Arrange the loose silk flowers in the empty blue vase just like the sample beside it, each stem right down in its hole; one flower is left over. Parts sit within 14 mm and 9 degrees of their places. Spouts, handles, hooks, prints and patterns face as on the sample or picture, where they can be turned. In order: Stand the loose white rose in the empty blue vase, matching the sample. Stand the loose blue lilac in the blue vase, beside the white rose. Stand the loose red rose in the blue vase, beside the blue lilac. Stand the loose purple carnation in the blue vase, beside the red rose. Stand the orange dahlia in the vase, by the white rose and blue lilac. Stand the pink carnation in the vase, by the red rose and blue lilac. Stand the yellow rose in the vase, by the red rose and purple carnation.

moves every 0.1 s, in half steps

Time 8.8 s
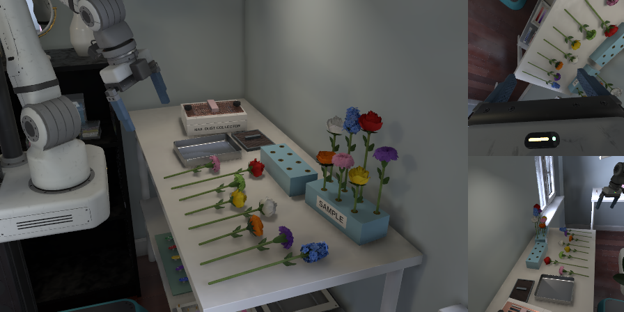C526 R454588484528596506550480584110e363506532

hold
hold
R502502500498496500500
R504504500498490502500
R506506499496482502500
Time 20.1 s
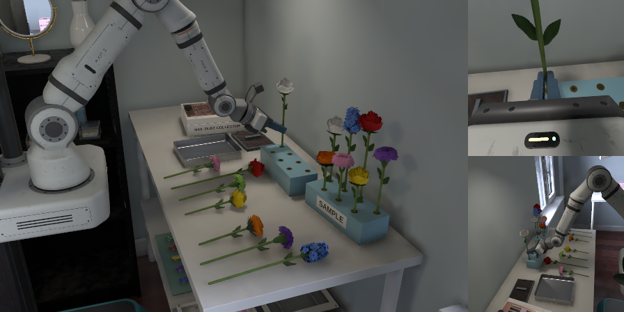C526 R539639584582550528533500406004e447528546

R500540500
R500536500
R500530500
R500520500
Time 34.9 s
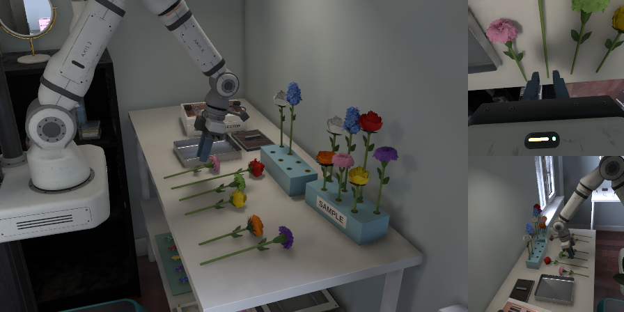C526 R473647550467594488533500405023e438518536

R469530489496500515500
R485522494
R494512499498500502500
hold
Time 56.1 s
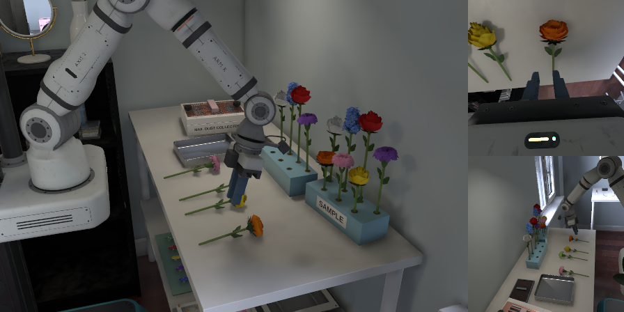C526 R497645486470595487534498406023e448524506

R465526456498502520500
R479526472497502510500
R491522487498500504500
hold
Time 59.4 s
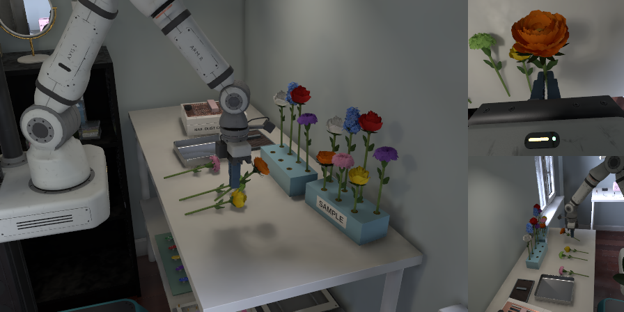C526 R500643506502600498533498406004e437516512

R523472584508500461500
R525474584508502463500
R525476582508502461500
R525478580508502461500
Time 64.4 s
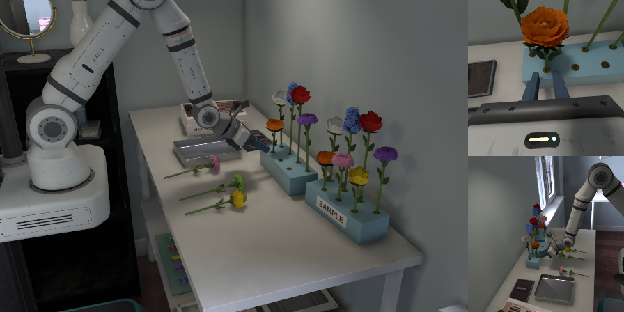C526 R524648571576559527533500406023e447526542

R446482484490498533500
R444484486490498535500
R442488488490498537500
R440490488488498538500
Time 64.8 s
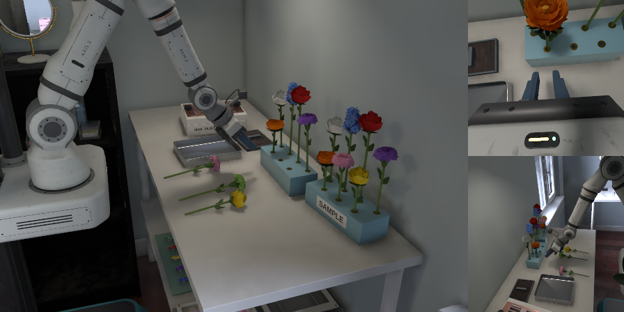C526 R511644568557579522534502406023e436517537

R440492488488498538500
R441494490488498538500
R441496490488498540500
R441496492488500538500
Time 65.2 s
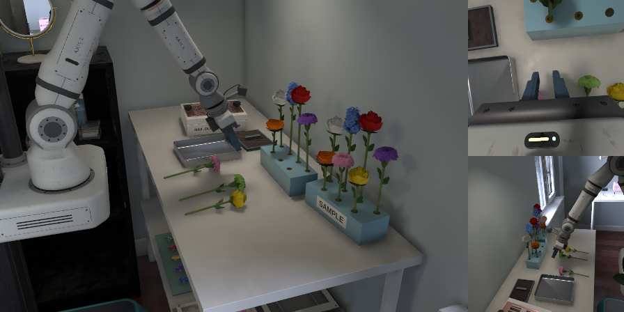C526 R499643566534593516535503406023e429513535

R439498493488500538500
R439498493488500538500
R439502493486500538500
R439504495486500538500
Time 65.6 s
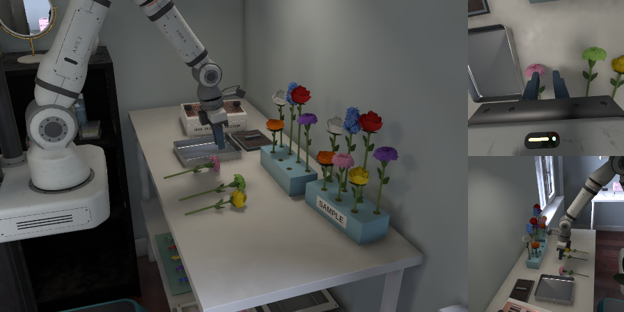C526 R487643564510599507533503406023e427512535

R439504497486500538500
R439504497486500536500
R439506497486498536500
R439510499484498536500
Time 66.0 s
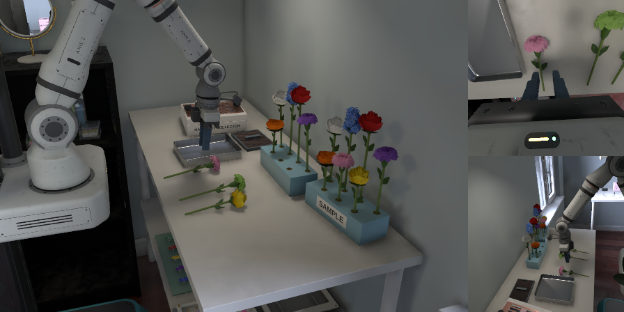C526 R475644564485599497533503406023e429514538

R442512500484500536500
R442516500486500534500
R442520500487498530500
R452524501490498521500
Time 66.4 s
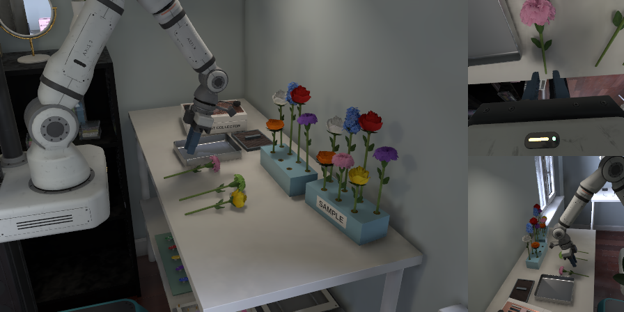C526 R465647564466593489533501406023e434518543

R468524501
R482518500498500504500
hold
R498504500
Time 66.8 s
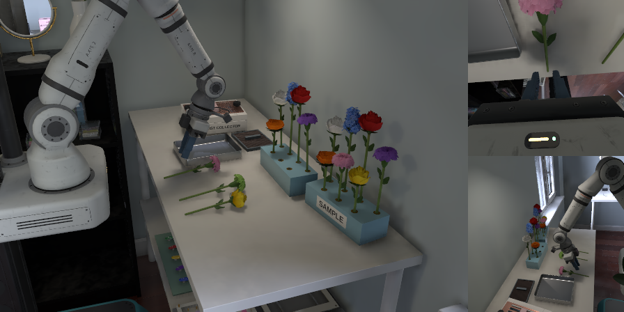C526 R460650564461591486534500406023e436520545

hold
R500500500
R500502500
R504514500
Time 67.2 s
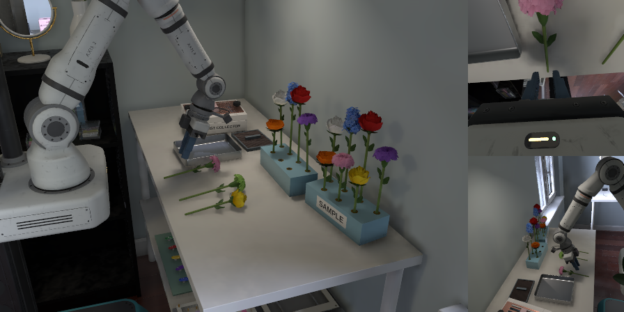C526 R460651564461591486534500406023e436520546

R506530497
R506550499
R504562500
R502556500500502500500
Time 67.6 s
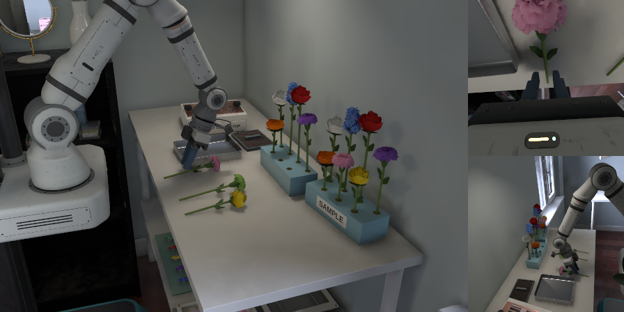C526 R461659564461591486534500406023e442525549

R502540500
R500518498
R500506500
R500500500
hold
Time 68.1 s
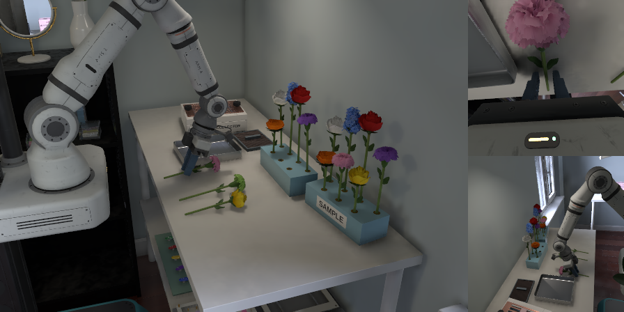C526 R461665564461591486533500406023e445529550

hold
R500500498500500500477
hold
hold
R500498500
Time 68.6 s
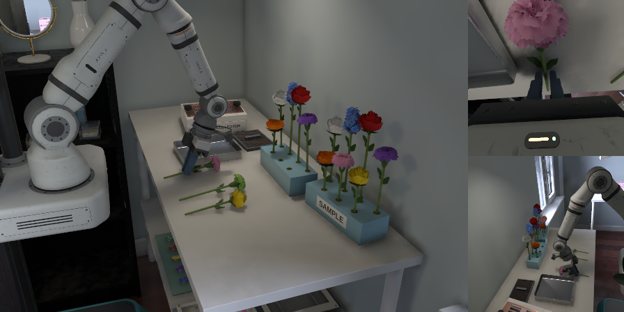C526 R461665564461591486533500406008e445529550

hold
hold
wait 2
R500492500
R502478500
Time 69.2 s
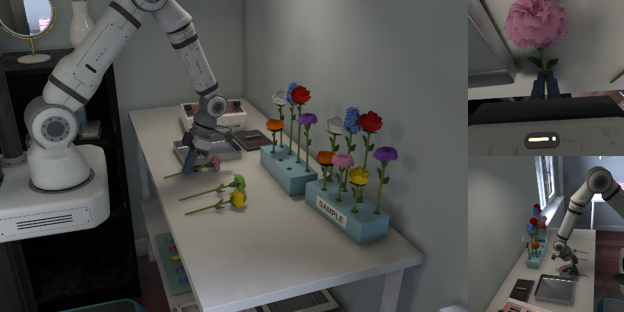C526 R461664564461591486533500406004e445528550

R510460499501498494500
R522442498504500483500
R532436495509500473500
R542440493512500466500
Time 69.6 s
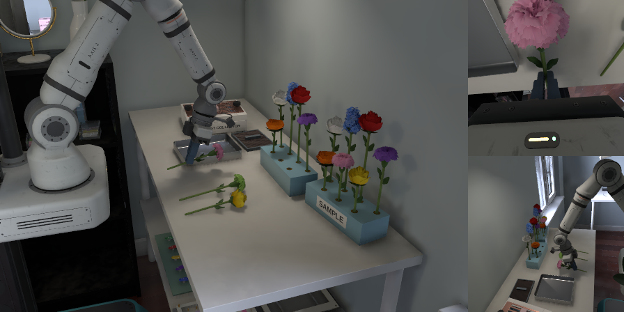C526 R465654563470595489533500406004e437520545

R547448493514500462500
R553454492514500462500
R557458492514500460500
R561462491514500460500
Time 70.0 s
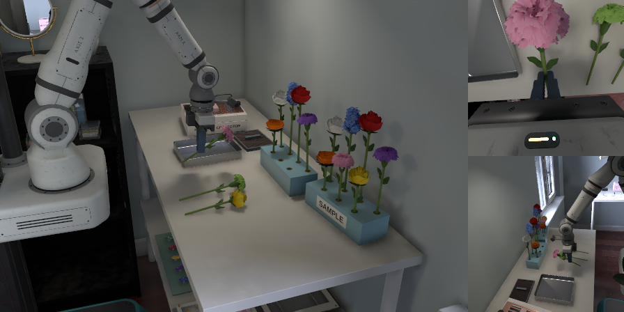C526 R475645562496600499533500406004e426512537

R561464491514500460500
R563466491514500460500
R565468491514502460500
R566472493514502462500
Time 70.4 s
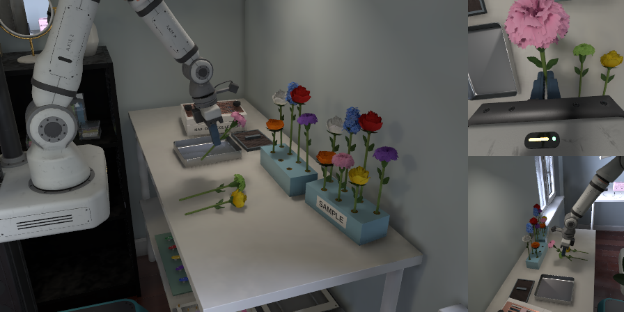C526 R486639560520598507533500406004e420509531

R566474493514500462500
R568476493514500460500
R570478492514500460500
R568480493514500460500
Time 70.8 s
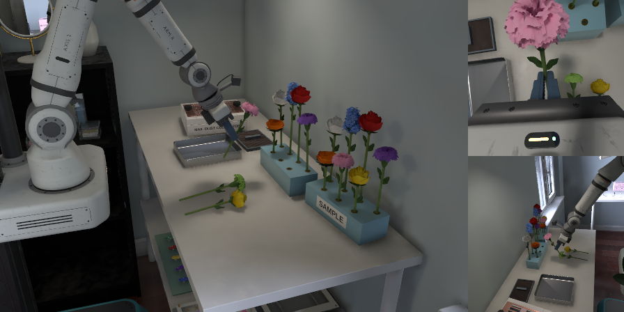C526 R500634559545588516533501406004e420509529

R570482492512500460500
R572482492512502458500
R572486494512502460500
R572490496514502460500
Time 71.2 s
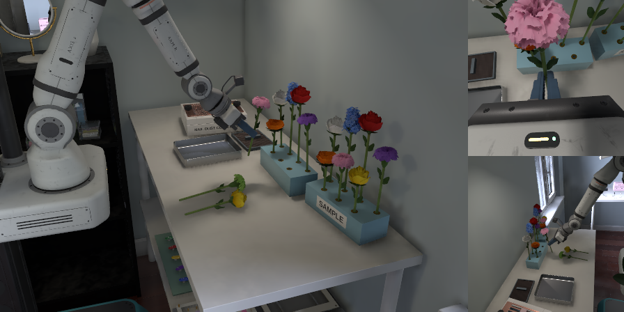C526 R516630558569569524533500405004e427511529

R576498500512500466500
R581506503508500477500
R573512508505500487500
R553512508
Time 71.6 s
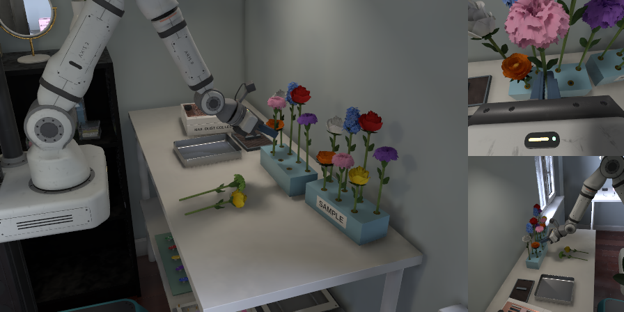C526 R531631558579554527533500405004e439518530

R529510505
R510504503
hold
hold
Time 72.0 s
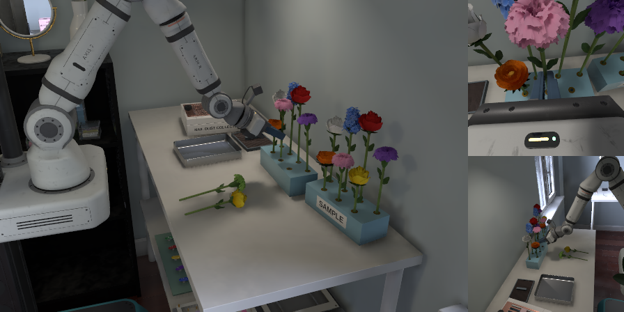C526 R535633559580554527532500405004e442520531

hold
R500504500
R500508500
R500512500
R500512500
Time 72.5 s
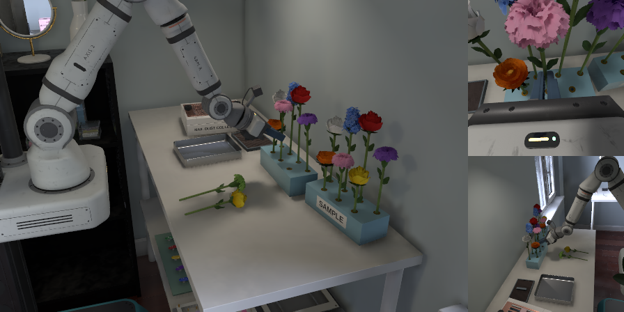C526 R535634559580554527532500405004e443521531

R500514500
R500518500
R500526500
R500534500
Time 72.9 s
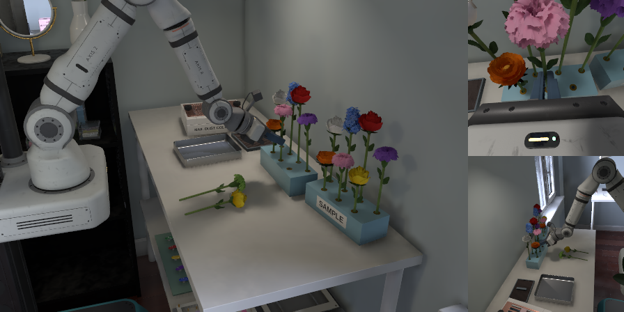C526 R535637559580554527533500405004e446523532

R500538500
R500540500
R500536500
R500532500
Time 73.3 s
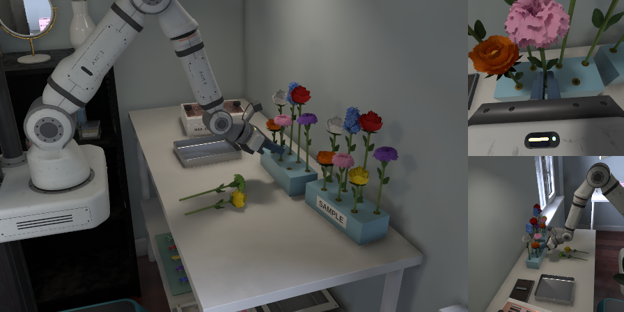C526 R535645559580554528533500405004e452528534

R500522500
R500512500
R500504500
hold
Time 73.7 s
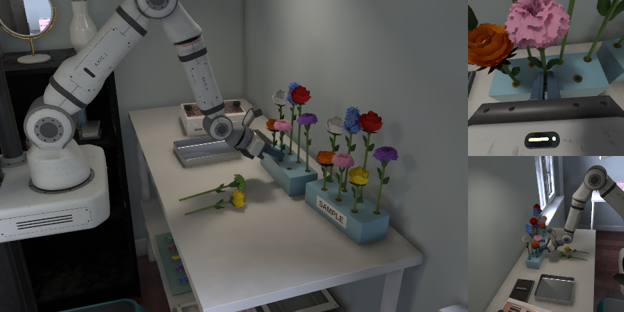C526 R535648559580554528532500405004e454530534

hold
R500502500500500500519
hold
hold
hold
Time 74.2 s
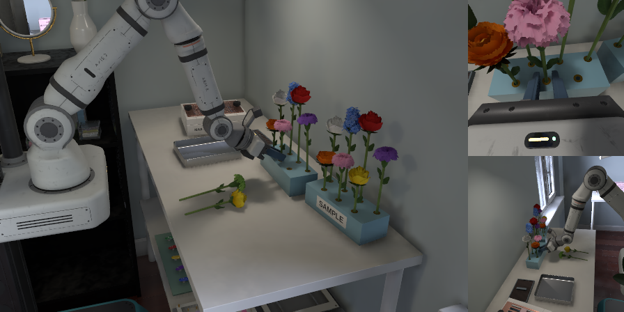C526 R535649559580554528532500405023e454530534

hold
hold
R492496497
R481492492
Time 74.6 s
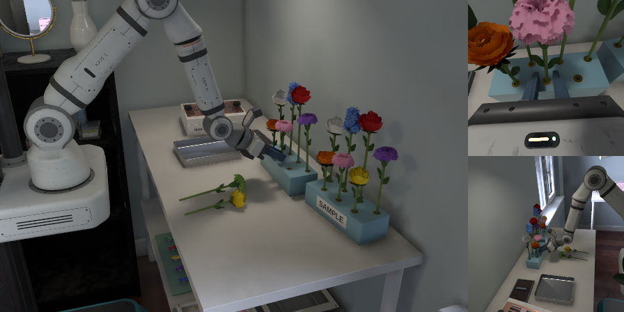C526 R535649559580554528532500405023e454530534

R464488482498500502500
R449484471495502509500
R442482466492502519500
R444484464487504530500
